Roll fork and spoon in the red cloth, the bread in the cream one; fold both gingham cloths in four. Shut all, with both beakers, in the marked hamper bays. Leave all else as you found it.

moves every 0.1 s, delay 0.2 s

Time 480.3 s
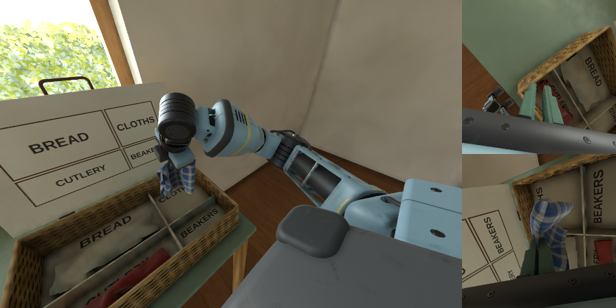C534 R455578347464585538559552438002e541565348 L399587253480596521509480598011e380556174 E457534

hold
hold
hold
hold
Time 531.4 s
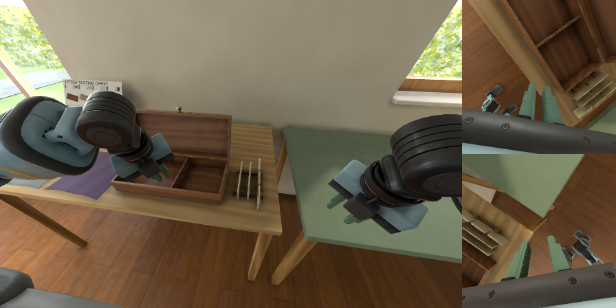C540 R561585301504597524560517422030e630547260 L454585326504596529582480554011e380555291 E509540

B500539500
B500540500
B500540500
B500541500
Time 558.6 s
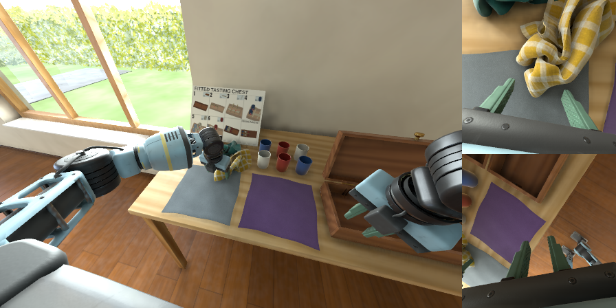C540 R568585294506597523551517416030e632547247 L488629370506597524591505459080e419571316 E514540

L500503501
hold
hold
L500500500500500501497
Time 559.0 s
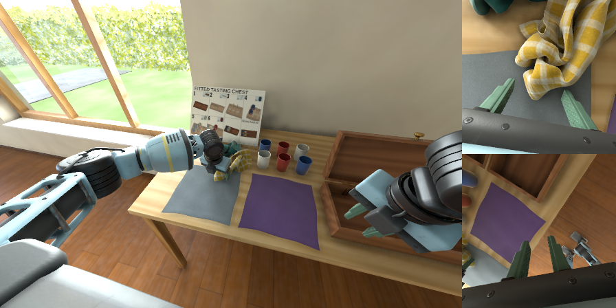C540 R568585294506597523551517416030e632547247 L488631370506597524591505459080e420571316 E514540

L500500500500500501496
hold
L500500500500500500497
hold
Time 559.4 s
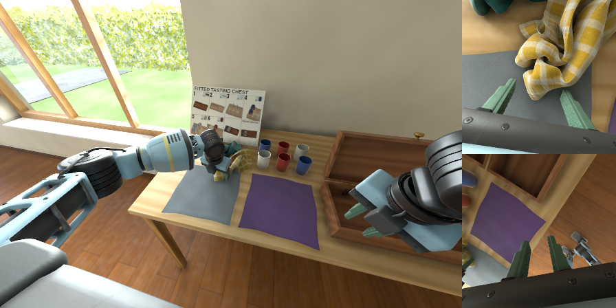C540 R568585294506597523551517416030e632547247 L488631370505597524591505459076e420571316 E514540

L500500500500500499497
hold
L500500500500500500497
hold
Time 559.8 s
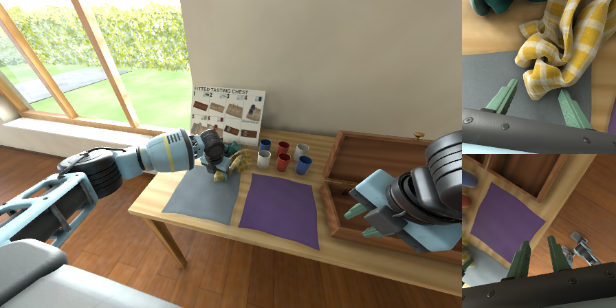C540 R568585294506597523551517416030e632547247 L488631370506597524591505459070e420571316 E514540

L500500500
L500500500500500500497
hold
L500500500500500500497
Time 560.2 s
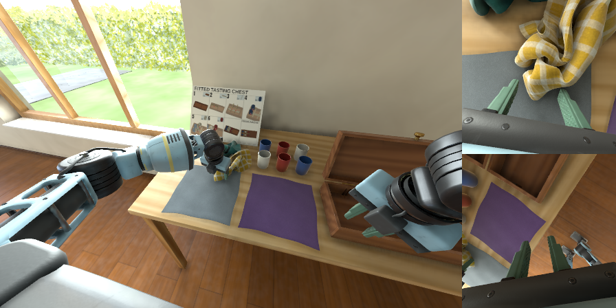C540 R568585294506597523551517416030e632547247 L488631370506597524591505459067e420571316 E514540

hold
L500500500500500500497
hold
L500500500500500500497
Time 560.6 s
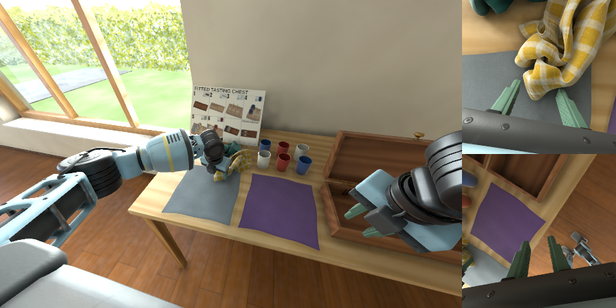C540 R568585294506597523551517416030e632547247 L488631370506597524591505459061e420571316 E514540

hold
L500500500500500500497
hold
L500500500500500500497
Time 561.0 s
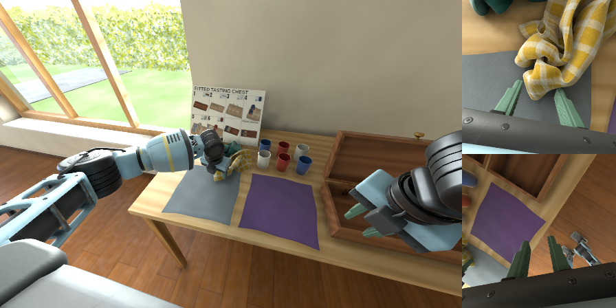C540 R568585294506597523551517416030e632547247 L488631370506597524591505459055e420571316 E514540

hold
L500500500500500500497
hold
L500500500500500500497
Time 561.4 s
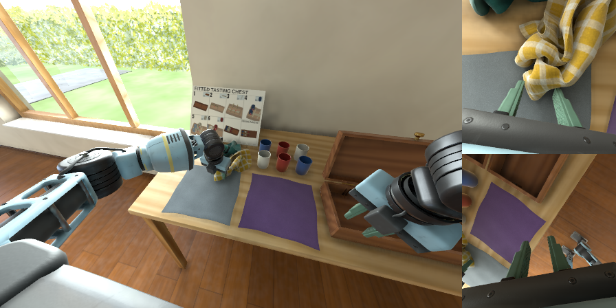C540 R568585294506597523551517416030e632547247 L488631370506597524591505459049e420571316 E514540

hold
L500500500500500500497
hold
L500500500500500500497
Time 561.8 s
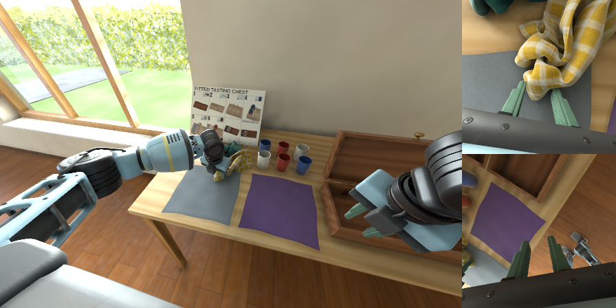C540 R568585294506597523551517416030e632547247 L488631370506597524591505459043e420571316 E514540

hold
L500500500500500500497
hold
L500500500500500500497
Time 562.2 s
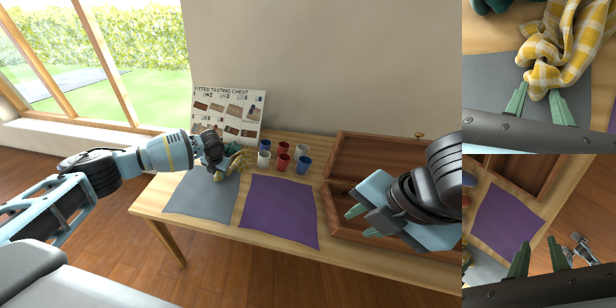C540 R568585294506597523551517416030e632547247 L488631370506597524591505459037e420571316 E514540

hold
L500500500500500500497
hold
hold
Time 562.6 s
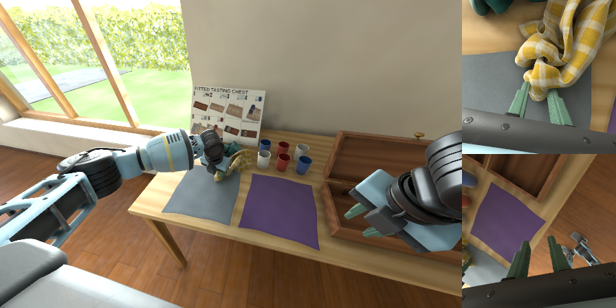C540 R568585294506597523551517416030e632547247 L488631370506597524591505459031e420571316 E514540

hold
L500500500500500500490
L500500500500500500490
L500500500500500500497
hold
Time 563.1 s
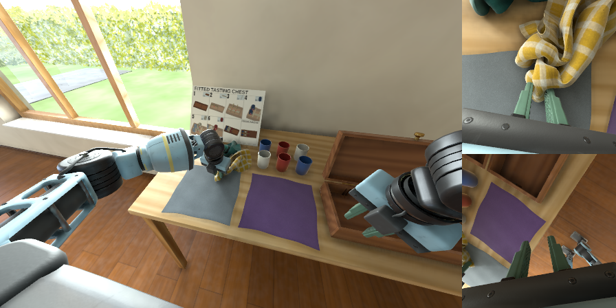C540 R568585294506597523551517416030e632547247 L488631370506597524591505459018e420571316 E514540

hold
hold
L500500500500500500493
L500500500500500500493
L500500500500500500495
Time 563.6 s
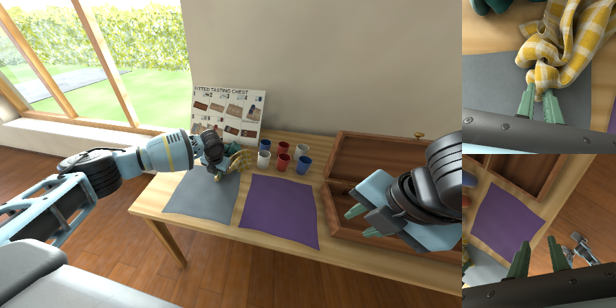C540 R568585294506597523551517416030e632547247 L488631370506597524591505459015e420571316 E514540

hold
hold
hold
hold
